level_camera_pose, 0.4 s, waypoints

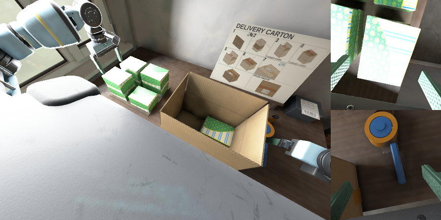R 404 372 83, 26 87 43, 86 0 -52, 110. L -276 352 502, 0 100 0, -54 0 -84, 110. Base. Head 31 57. Camera 574, 0 84 54, 100 0 0
R601593271526587543586500448110 L431588376500600500446500416110 B500500500 E500500

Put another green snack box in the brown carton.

L431605376500600500445500416110
